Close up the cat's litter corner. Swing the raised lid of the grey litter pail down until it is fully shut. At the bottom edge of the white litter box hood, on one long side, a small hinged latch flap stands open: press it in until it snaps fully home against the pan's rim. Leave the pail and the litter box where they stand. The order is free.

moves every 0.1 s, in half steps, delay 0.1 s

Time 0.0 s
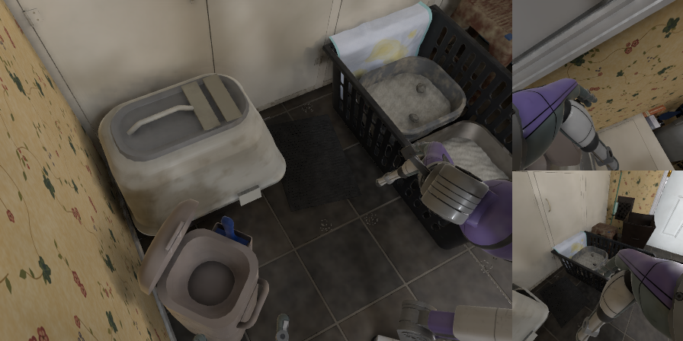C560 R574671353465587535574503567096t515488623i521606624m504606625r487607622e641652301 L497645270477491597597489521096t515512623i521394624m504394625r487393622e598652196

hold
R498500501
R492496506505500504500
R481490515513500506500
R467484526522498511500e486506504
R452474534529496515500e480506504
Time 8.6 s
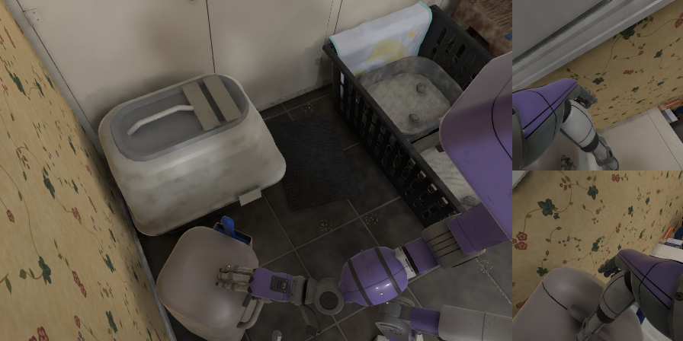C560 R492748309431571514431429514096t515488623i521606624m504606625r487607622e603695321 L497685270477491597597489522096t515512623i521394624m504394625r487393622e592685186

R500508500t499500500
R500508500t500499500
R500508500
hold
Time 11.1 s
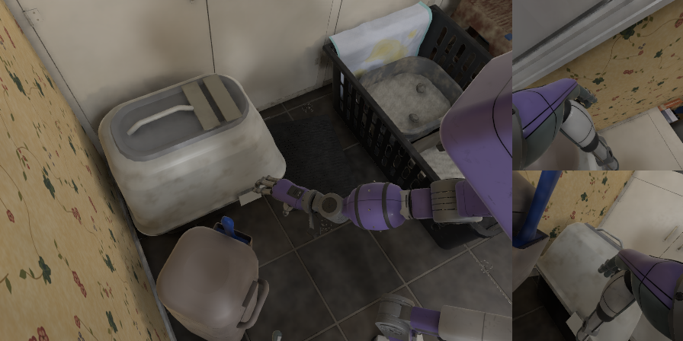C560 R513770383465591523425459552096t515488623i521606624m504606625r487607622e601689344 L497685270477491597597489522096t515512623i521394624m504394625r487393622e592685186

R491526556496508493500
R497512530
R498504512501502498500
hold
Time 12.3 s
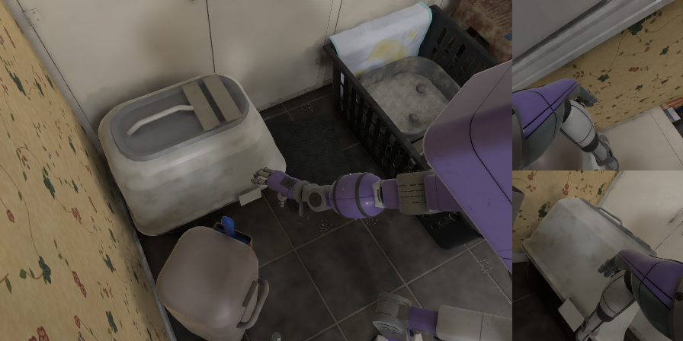C560 R513783393471593523426463556096t515488623i521606624m504606625r487607622e591694348 L497693270477491597597489522096t515512623i521394624m504394625r487393622e591692185

R502554501e487542502 L498552499e484532485
R500548500e495544503 L500548500e489534488
R500544500e507548504 L500544500e495536496
R499542502e511550503 L500542500e498540499
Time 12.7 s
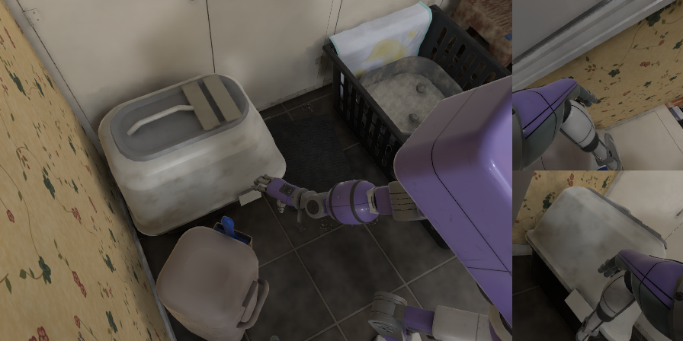C560 R513794393471593523426463556096t515488623i521606624m504606625r487607622e591703349 L497703270477491597597488522096t515512623i521394624m504394625r487393622e588699182

R501544498e514554502 L500544500e498542499
R500540500e516552501 L500538500e502540501
R500540500e513552500 L500540500e500540500
R500542500e509550498 L500542500e497540497
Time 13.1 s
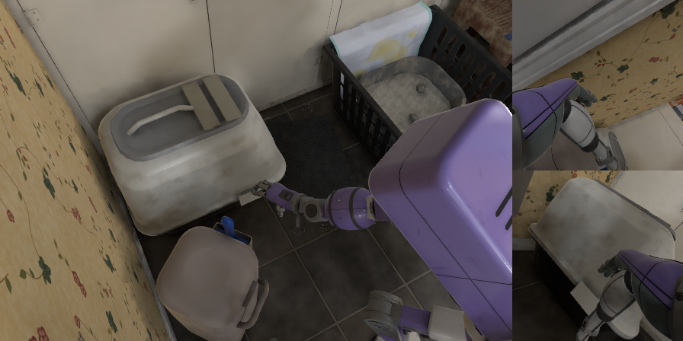C560 R513803393471593523426464556096t515488623i521606624m504606625r487607622e593715349 L497713270477491597597488522096t515512623i521394624m504394625r487393622e588708182

R500540500e511550499 L500540500e499540498
R498540499e511550499 L500540500e498538499
R500538500e511550499 L500538500e500540500
R500538500e511550497 L500538500e498538499
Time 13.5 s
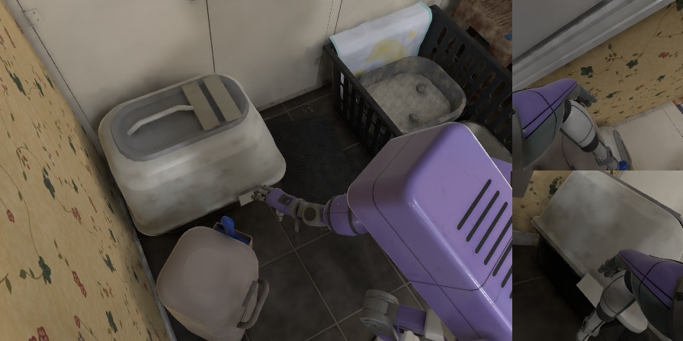C560 R513812393471593523426464556096t515488623i521606624m504606625r487607622e596726349 L497722270477491597597488522096t515512623i521394624m504394625r487393622e588717182

R498538501e507548496 L500538500e497538497
R498540499e508550494 L500540500e495538496
R500540500e506550493 L500540500e495536496
R500538500e504548493 L500540500e493534496
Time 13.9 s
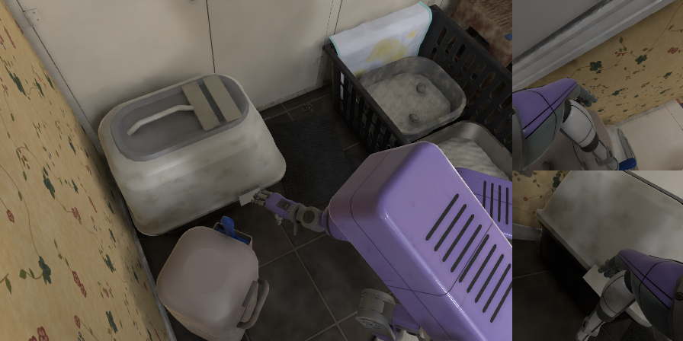C560 R513821393471593523426464556096t515488623i521606624m504606625r487607622e597737347 L497730270477491597597488522096t515512623i521394624m504394625r487393622e587725182

R498538501499500502500e501546490 L500540500e492532493
R498536501e499544489 L500538500e492530493
R500538500e497542489 L500538500499500502500e492530493
R500534500e499538489 L500534500e491528495
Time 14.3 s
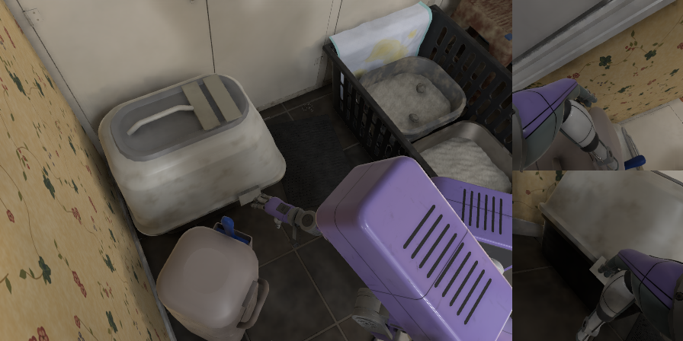C560 R512829393471593522426463556096t515488623i521606624m504606625r487607622e597746345 L497739270477491597597488522096t515512623i521394624m504394625r487393622e586732180

R500526500e502534492 L502528501e497526497
R498518499e500522494 L502518501e498516499
R500510500e497510495 L500510500e496508499
R500504500 Le496500499
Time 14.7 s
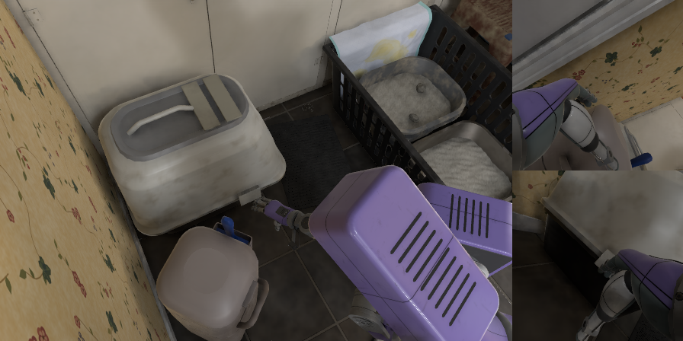C560 R512833393471593522426463556096t515488623i521606624m504606625r487607622e597752344 L497743270477491597597489522096t515512623i521394624m504394625r487393622e585735180

hold
hold
hold
R495498509
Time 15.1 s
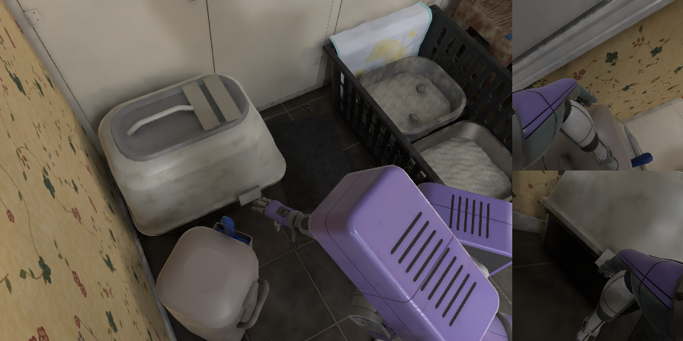C560 R512834393471593522426463556096t515488623i521606624m504606625r487607622e597751344 L497743270477491597597489522096t515512623i521394624m504394625r487393622e585735180

R490498518
R487500523
R489504522
R488506519
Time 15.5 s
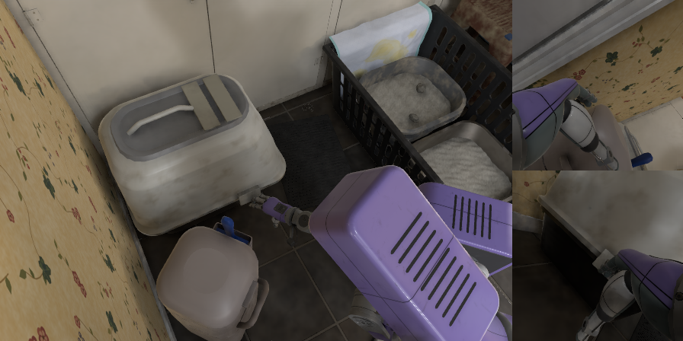C560 R510834397471593522426463556096t515488623i521606624m504606625r488605622e594751346 L497743270477491597597489522096t515512623i521394624m504394625r487393622e585735180

R489508522r499503499
R489510522
R489506524
R490502520r499504499
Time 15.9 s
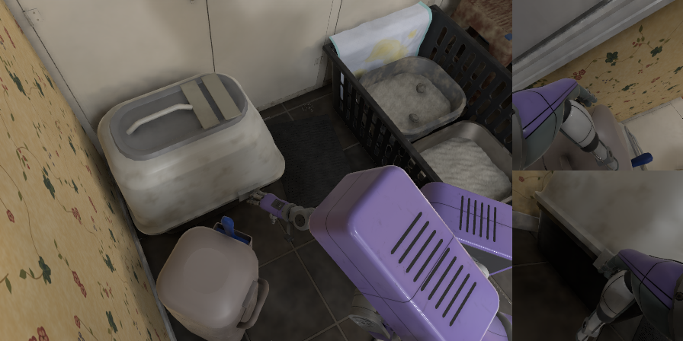C560 R508835401470593523426463556096t515488623i521606624m504606625r489603622e586747353 L497743270477491597597489522096t515512623i521394624m504394625r487393622e585735180

R493500517r498506499
Rr497510498
R497500511r496512497
Rm499504499r495515497
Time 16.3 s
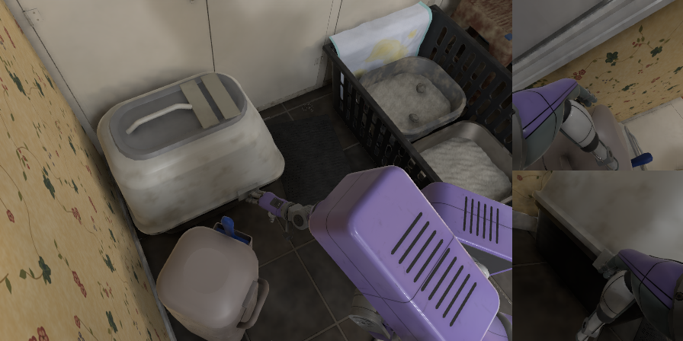C560 R507835402470593523426462556096t515487623i521606624m505603626r490598623e585747354 L497743270477491597597489522096t515512623i521394624m504394625r487393622e585735180

Rr495516496
R498498506m498505499r494518495
R510494488m498505499r494519494
R526486470r493520494
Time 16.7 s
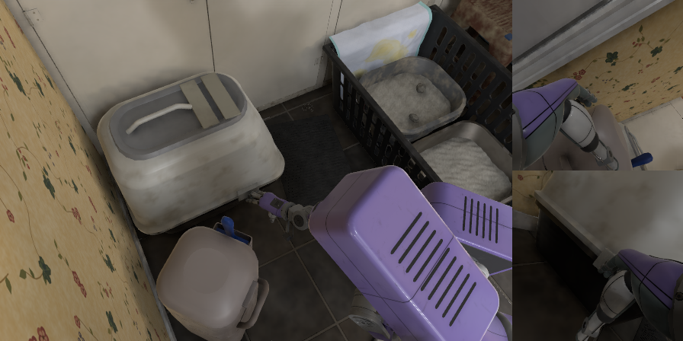C560 R508835401470593523426462556096t515488623i521606624m503608625r488605622e587748353 L497743270477491597597489522096t515512623i521394624m504394625r487393622e585735180

R540476470m500500501r494515495
R546468478500500500500m501498501r499500500
R548464481r503491503
R553456483r504489504
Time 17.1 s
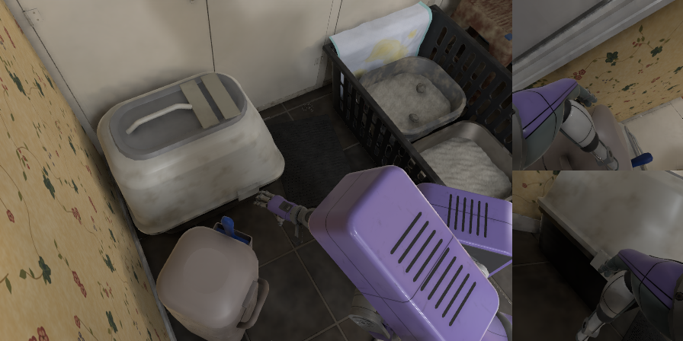C560 R517829396471593523426463556096t515487623i521606624m504607626r484615619e605749347 L497743270477491597597489522096t515512623i521394624m504394625r487393622e585735180

R564442490
R567436493r502496501
R555444498
R535462502
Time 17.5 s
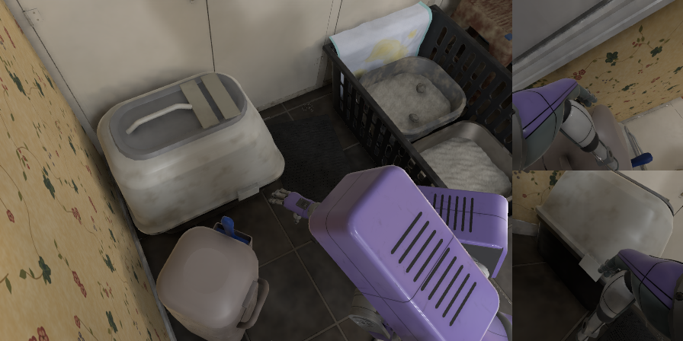C560 R529818394471593523426463556096t515488623i521606624m504607626r487607622e620742353 L497743270477491597597489522096t515512623i521394624m504394625r487393622e585735179

R516484503
hold
hold
R500500500
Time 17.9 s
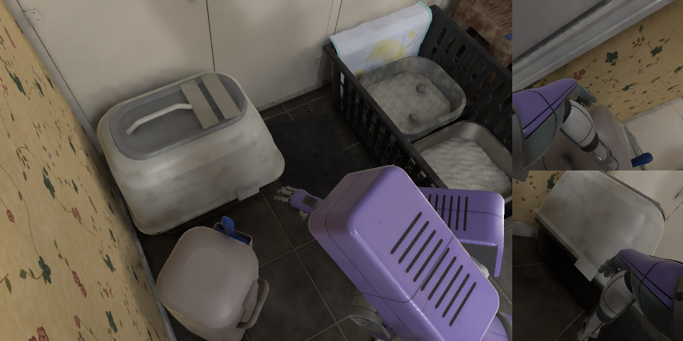C560 R532814394470593523426463556096t515488623i521606624m504607626r488607622e626738355 L497743270477491597597489522096t515512623i521394624m504394625r487393622e585735180

hold
hold
hold
hold
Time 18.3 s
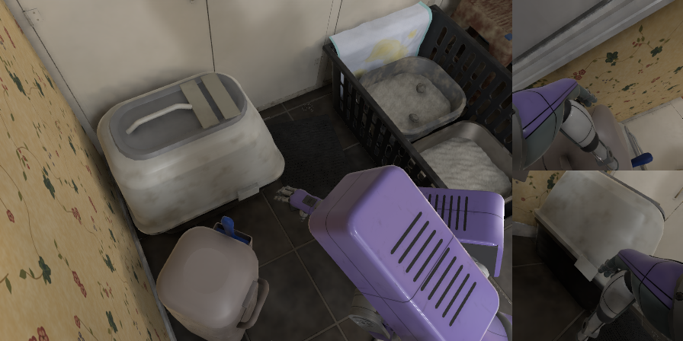C560 R532814394470593523426463556096t515488623i521606624m504607626r488607622e626738355 L497743270477491597597489522096t515512623i521394624m504394625r487393622e585735180

hold
